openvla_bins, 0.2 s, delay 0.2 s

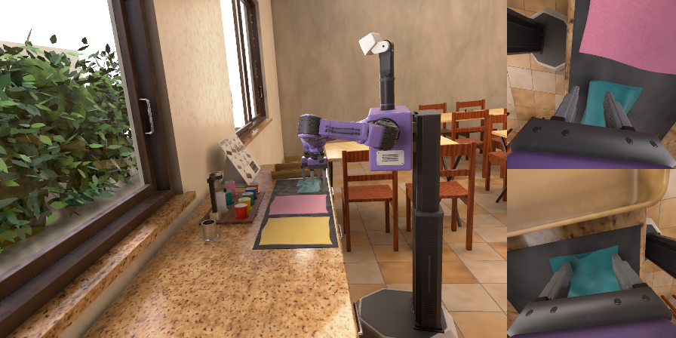R 325 51 1962, 10 97 23, 98 -6 -19, 73. L 327 64 1755, 10 97 23, -98 6 19, 46. Base. Camera 543, -10 -97 -23

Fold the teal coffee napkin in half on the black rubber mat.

127 119 126 128 128 128 198 128 128 128 128 128 128 126 128 128 128
